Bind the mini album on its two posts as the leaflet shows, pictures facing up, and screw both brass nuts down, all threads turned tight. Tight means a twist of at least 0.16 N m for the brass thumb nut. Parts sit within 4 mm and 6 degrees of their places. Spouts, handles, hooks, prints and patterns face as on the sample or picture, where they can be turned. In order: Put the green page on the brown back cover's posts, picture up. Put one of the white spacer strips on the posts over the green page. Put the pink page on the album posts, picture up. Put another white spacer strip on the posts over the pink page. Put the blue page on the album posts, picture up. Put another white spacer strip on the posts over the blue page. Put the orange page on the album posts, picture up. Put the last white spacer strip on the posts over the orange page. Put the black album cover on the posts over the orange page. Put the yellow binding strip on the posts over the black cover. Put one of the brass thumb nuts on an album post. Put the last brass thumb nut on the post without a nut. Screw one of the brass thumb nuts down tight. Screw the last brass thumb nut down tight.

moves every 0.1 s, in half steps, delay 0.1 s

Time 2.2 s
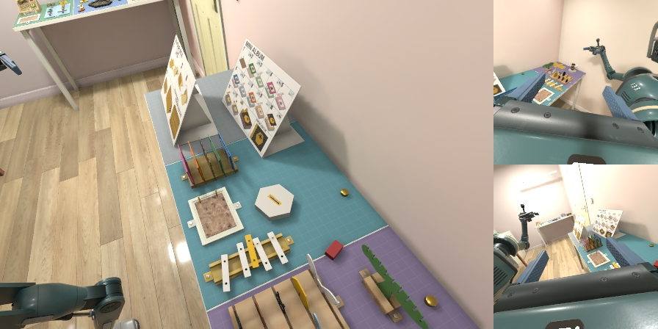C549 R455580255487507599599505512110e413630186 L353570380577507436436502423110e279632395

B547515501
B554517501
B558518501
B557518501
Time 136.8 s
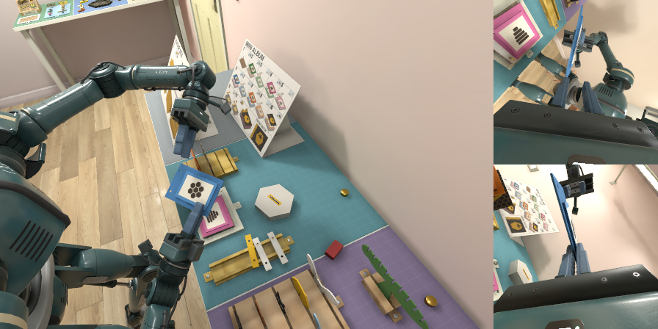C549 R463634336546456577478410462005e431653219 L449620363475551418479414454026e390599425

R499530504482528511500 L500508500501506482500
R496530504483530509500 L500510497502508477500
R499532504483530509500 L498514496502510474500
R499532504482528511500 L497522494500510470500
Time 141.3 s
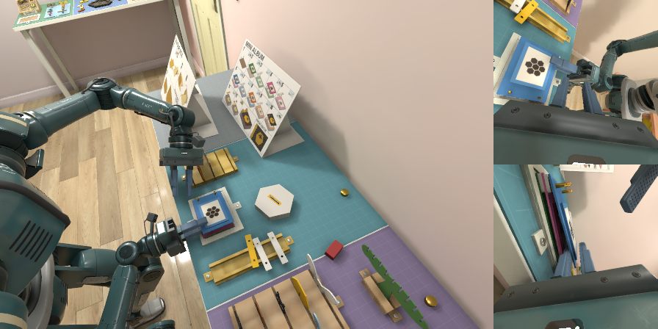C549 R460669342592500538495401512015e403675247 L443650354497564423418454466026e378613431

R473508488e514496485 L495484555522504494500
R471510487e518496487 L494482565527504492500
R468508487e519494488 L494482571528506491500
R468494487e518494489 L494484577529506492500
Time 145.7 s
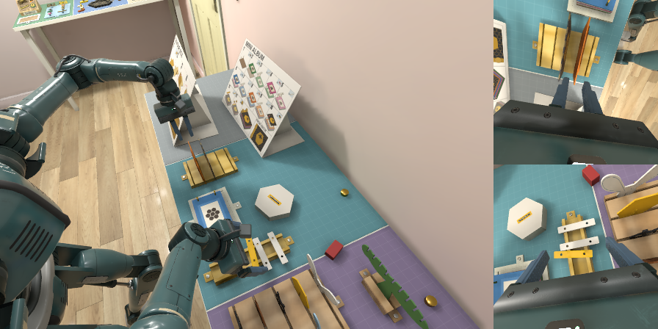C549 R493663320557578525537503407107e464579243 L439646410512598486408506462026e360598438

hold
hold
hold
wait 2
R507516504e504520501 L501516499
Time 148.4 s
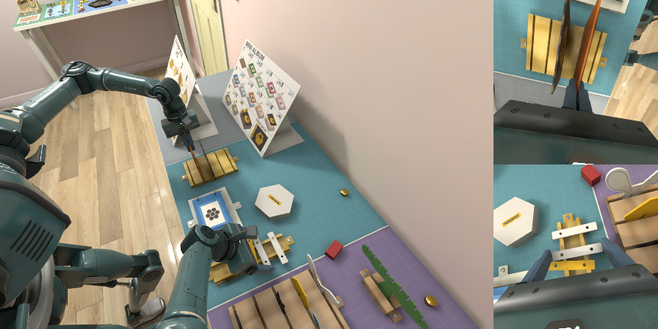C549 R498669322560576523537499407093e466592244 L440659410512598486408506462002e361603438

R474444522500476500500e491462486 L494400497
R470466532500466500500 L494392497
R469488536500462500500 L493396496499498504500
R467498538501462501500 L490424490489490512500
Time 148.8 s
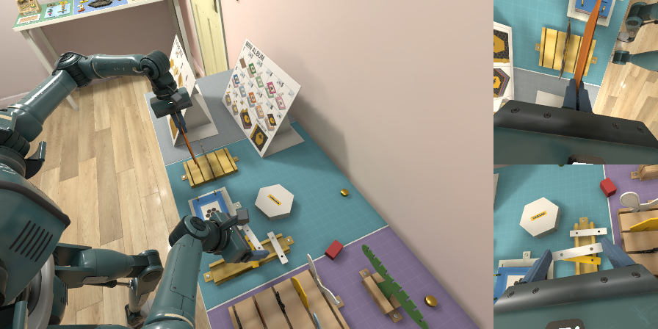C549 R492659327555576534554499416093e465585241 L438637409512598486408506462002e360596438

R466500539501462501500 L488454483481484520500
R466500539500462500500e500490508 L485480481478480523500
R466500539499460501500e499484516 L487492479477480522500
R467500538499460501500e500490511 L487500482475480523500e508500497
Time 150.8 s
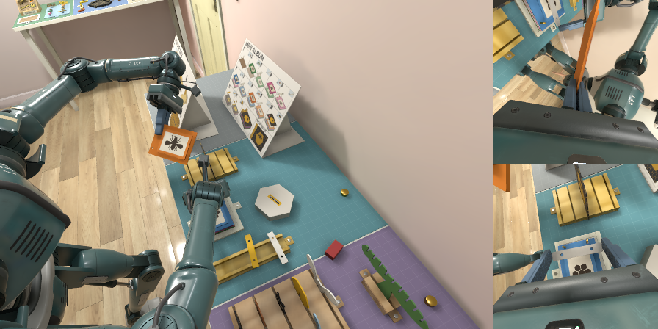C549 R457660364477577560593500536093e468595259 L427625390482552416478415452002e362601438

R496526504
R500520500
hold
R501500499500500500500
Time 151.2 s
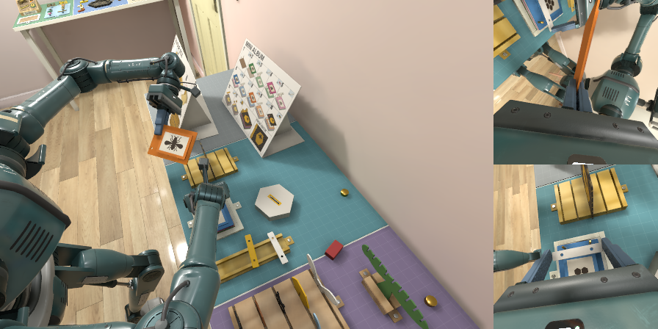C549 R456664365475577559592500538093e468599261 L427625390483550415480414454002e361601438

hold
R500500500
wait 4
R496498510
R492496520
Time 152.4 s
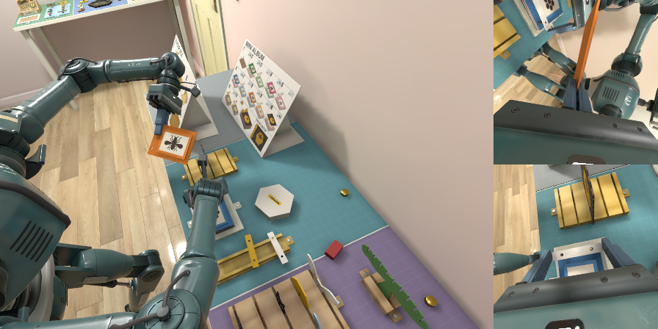C549 R454665369475577559592500538093e468599265 L427625390483550415480414454002e361601438

R500516500
R501514499
R500510500
hold
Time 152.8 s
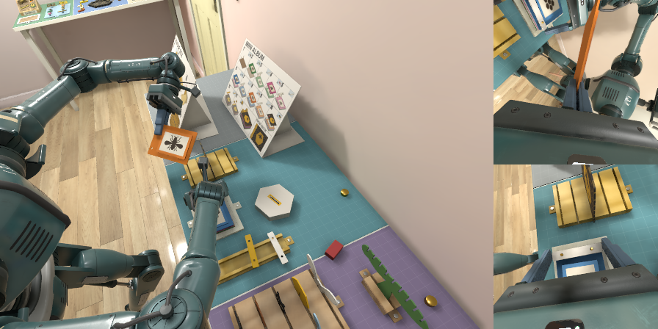C549 R454668369475577559592500539093e467601265 L427625390483550415480414454002e361601438

hold
hold
R500506500
R500510500
R500508500
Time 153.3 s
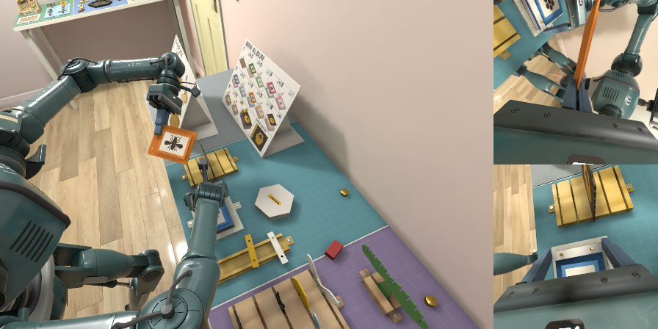C549 R454669369475577559592500538093e467601266 L427625390483550415480414454002e361601438

R500502500500500500510
hold
R500500500
hold
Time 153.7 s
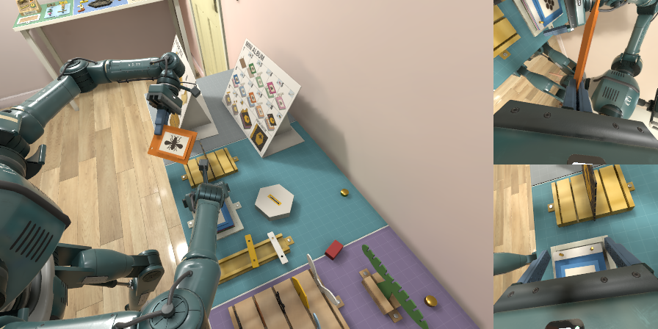C549 R454669369475577559592500539103e467602266 L427625390483550415480414454002e361601438

R503496497
R507478484
R512456470500502503460
R514442458500514511460e501460449
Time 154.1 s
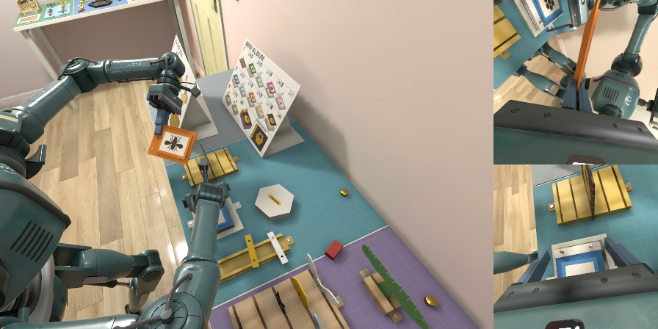C549 R455666367475577559592500538103e468601264 L427625390483550415480414454002e361601438

R517438450498530523460e499458436 Le499496501
R518436446497548535460
R518436443499558545460
R515442443502562551460
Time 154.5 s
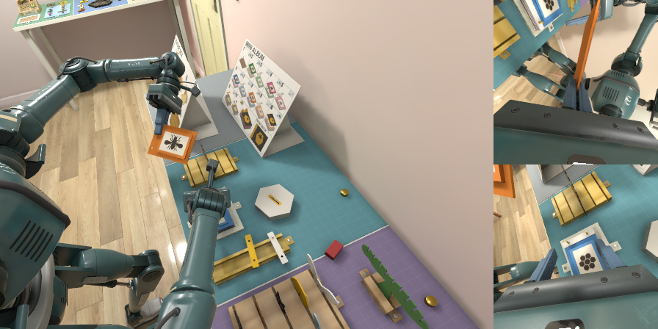C549 R459653356477573565597519513069e467593251 L427625390483550415480414454002e361601438

R512446446502562554461
R511452450503560555500
R510458452508558556500
R508464456509556558500
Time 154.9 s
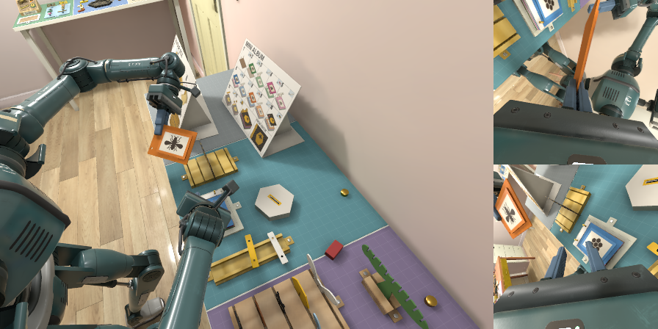C549 R462642345482563576579555473033e463588233 L427625390483550415480414454002e361601438

R506468459510554559500
R504472463513552562500
R503476465516548565500
R503480467518546566500
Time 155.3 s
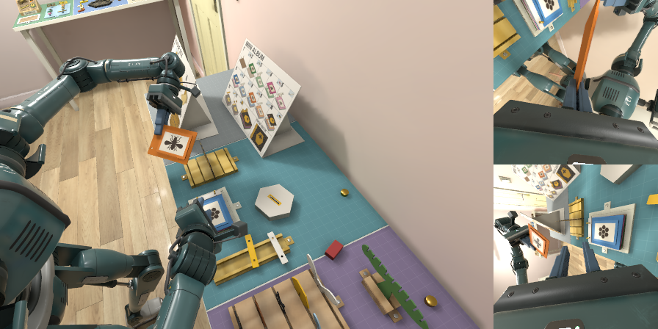C549 R463635336490549587532584457026e456588218 L427625390483550415480414454002e361601438

R500484470521542566500
R499486472523538566500
R499490475525536567500
R499494480523530560500
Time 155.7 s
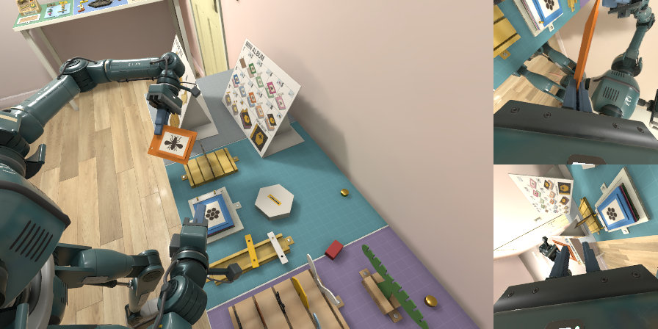C549 R463631329498531595475592470026e449596207 L427625390483550415480414454002e361601438

R498496485522522553500
R497498486523518549500
R497498489521516545500
R498500490520514543500
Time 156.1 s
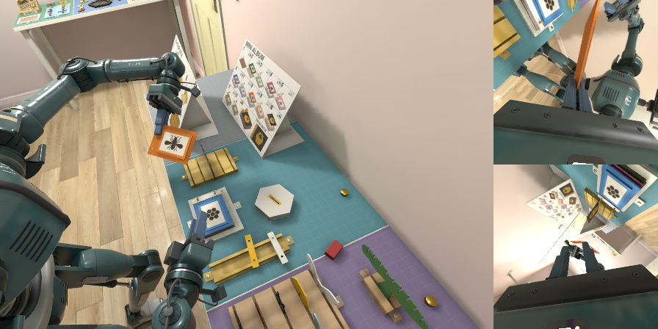C549 R463631326505515599437577491026e443607201 L427625390483550415480414454002e361601438

R497500492520512543500
R495502490521510545500 L504502490
R497502492524508547500 L511502477
R497502492527508550500 L514500467
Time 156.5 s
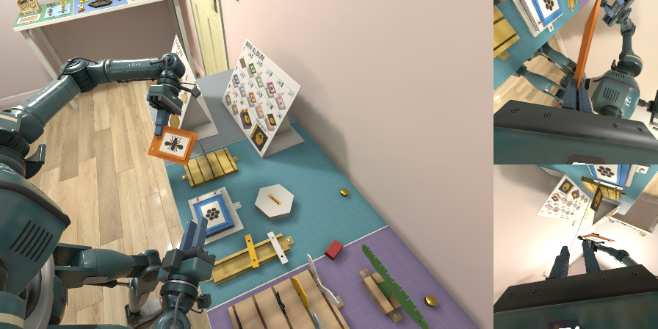C549 R462631324511503599416554507026e436618198 L427625389483550415480414454002e361601438

R497504492530508558500e463558498 L520500458
R494506492533506567500e459560503 L525502450
R496508493538502571500e461560507 L526502445
R494508495539498572500 L528502444
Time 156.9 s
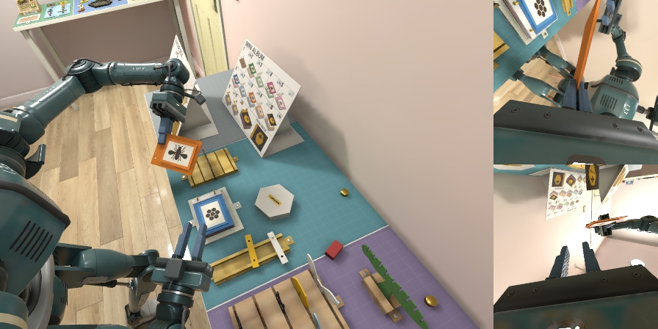C549 R461632322518486597402508519026e428631198 L432626379483550415480414454002e366601437

R494508497541494571500 L528502444
R494510500539490569500 L526502445
R494510503540486568500 L526502445
R495510506540482568500 L526502445
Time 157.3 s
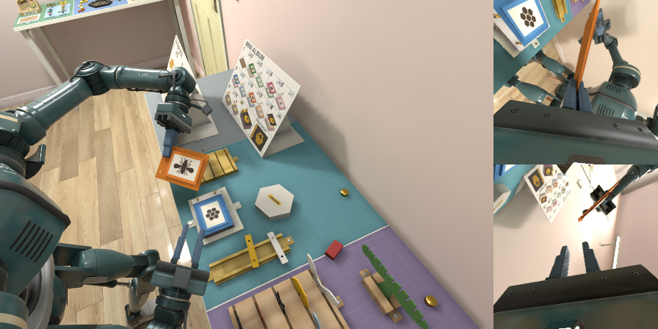C549 R460634321525469592412454508026e422641200 L438626367483550415480414454002e374602434

R495508509540480568500 L528502444
R496508510539476567500 L528502447
R498506511537474562500 L524500454e533492482
R499506513536474558500 L517500464
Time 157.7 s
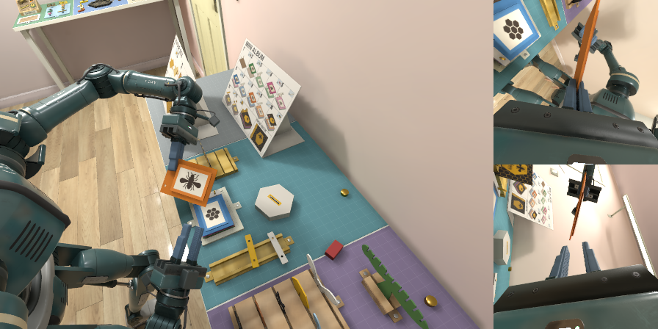C549 R460636323530456585446419477026e422647205 L444627356483550415480414454002e382602430

R498504511531478548500 L509500478
R497504509524482536500
R499502504513490518500
hold
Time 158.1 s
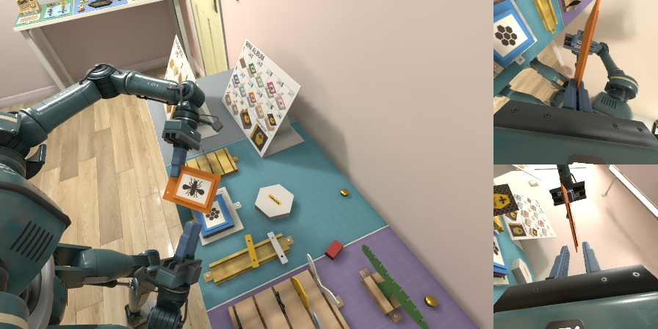C549 R459637325533449579478414453026e424651210 L446627352483550415480414453002e386601428

hold
hold
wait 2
R506494514
R512486525
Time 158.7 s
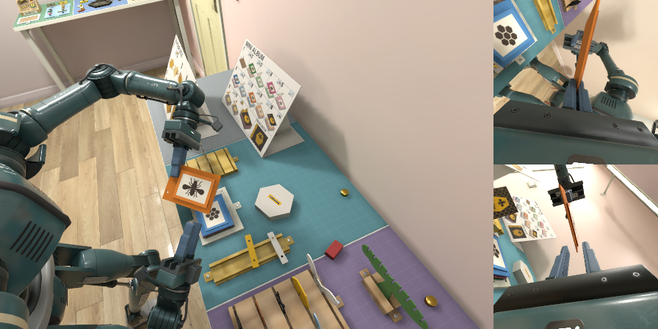C549 R459637325533448579479414453026e424651210 L445627352483550415480414454002e385601428

R512482528
R509484525
R509484522
R509484522
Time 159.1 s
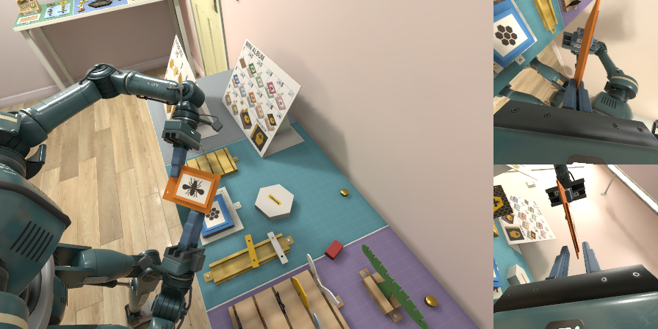C549 R462633331533448579479415452026e425654215 L445627352483550415480414454002e385601428

R509486522
R509488520
R506492511
hold
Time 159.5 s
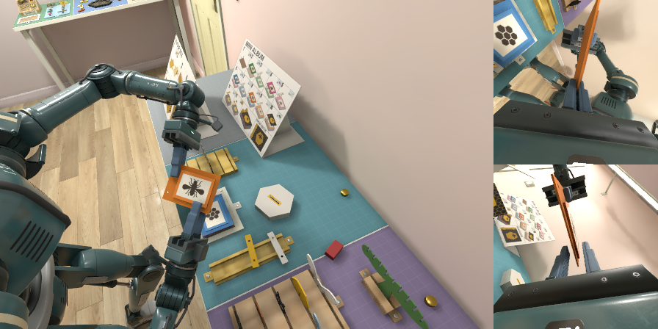C549 R464630335533448579479415452026e427657219 L445627352483550415480414454002e385601428

hold
R499500499500500500495
hold
R500500500500500500495
R500500500500500500495
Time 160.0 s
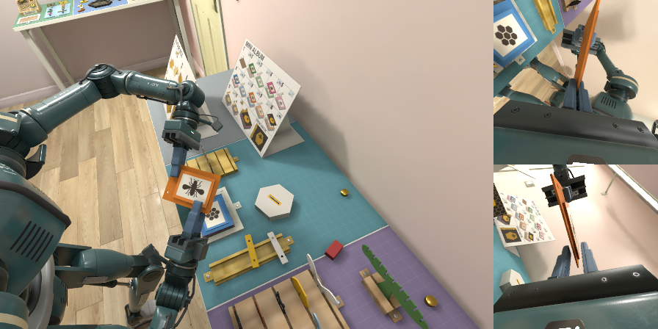C549 R464630335533448579479415452020e427657220 L445627352483550415480414454002e385601428

hold
R500500500500500500495
hold
R500500500500500500497
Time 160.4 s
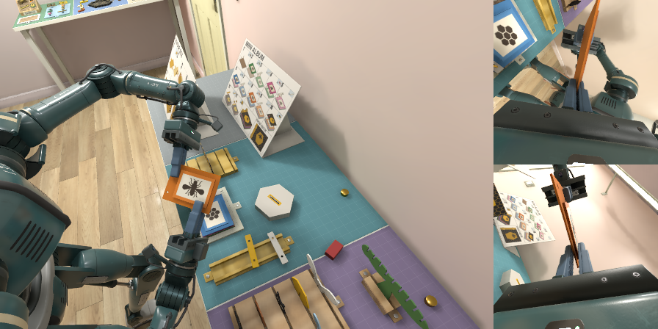C549 R464630335533448579479415453011e427657220 L445627352483550415480414454002e385601428

hold
R500500500500500500497
hold
hold
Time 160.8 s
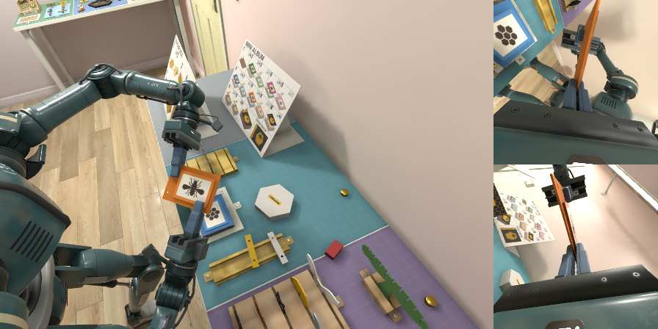C549 R464630335533448579479415453005e427657220 L445627352483550415480414454002e385601428

R500500500500500500505
hold
hold
hold
hold
L500500500499500501524
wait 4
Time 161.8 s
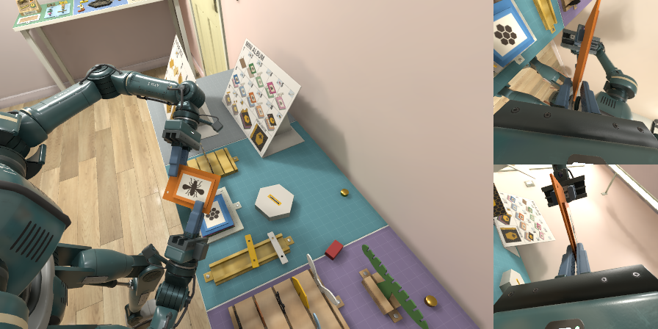C549 R464630335533448579479415453005e427657220 L445627352483549415480413454024e385602428

hold
L503494508
L505486524
L507478537
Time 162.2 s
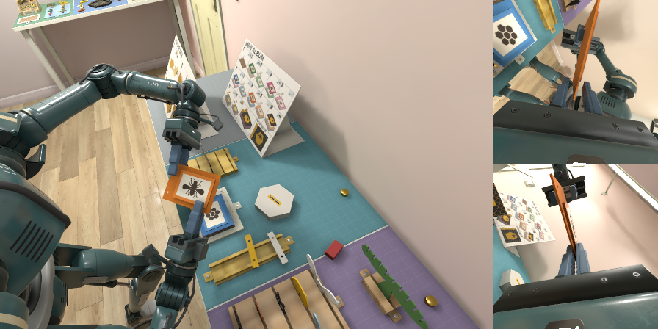C549 R464630335533448579479415452005e427657220 L446626353482549415480413454026e385601428

L507476542
Re507492498 L505480535
Re520480497 L503490517
R500502500e530474495 L502498504
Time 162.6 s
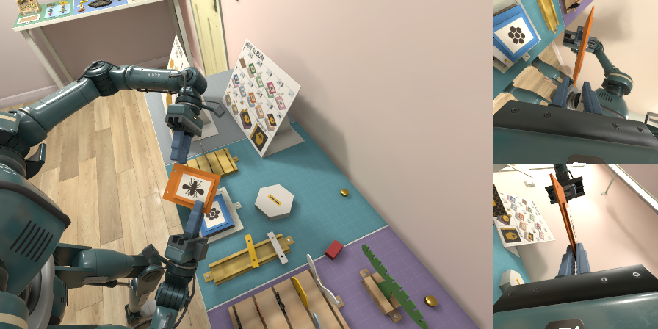C549 R464630335533448579479415452005e427656219 L447621361483549415480413454026e384600429

Re534472496
R500502500e528476496 L500500503
R499508501494506503500e504496498 L502492513
R499516504490514505500e480518501 L503488520501500499500
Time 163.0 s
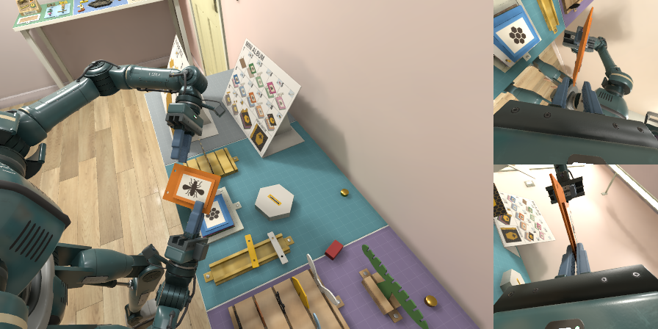C549 R464630335534448579479414453005e434651219 L447621361482549415480413454026e384599429

R497520506488522507500e461534507 L503492514501502496500
R499526507486526509500 L502498504501504493500
R497530506483528512500 L501504499501504490500
R499530504483528512500 L500506497501506484500
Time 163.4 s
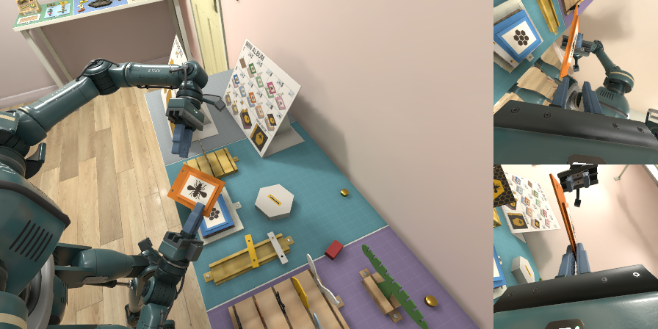C549 R464636336550459576478409465005e427657220 L448620364483551415476415454026e384598429

R499530504482530511500 L499510499502510480500
R499530504483530509500 L497514497503512476500
R499532504482528511500 L498520493503512473500
R496532504482528511500 L497526492503512470500
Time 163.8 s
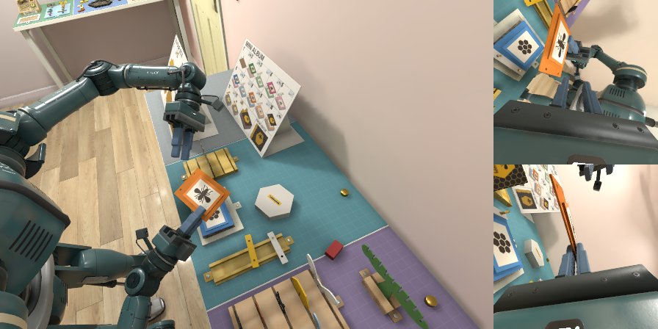C549 R463642337568473568480404482005e415666226 L448622363485554417460420455026e384599429

R497532503482530511500 L494534489503514470500
R497532503482530511500 L494540486503514470500
R496532502482528511500 L494546483503514470500
R496530502483526512500 L492552482503514470500
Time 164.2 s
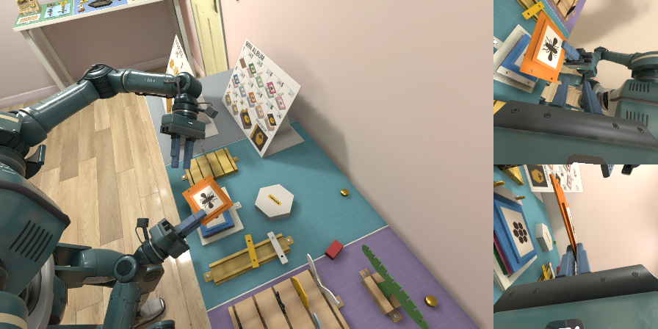C549 R463650338583488554486401498005e408671234 L446630360489559420439433458026e382603430

R496528502485524510500 L491556480502512472500
R496528502488522507500 L491558480502510474500
R497528500492516506500 L491556480504508479500
R500530500494510503500 L492552482502508483500
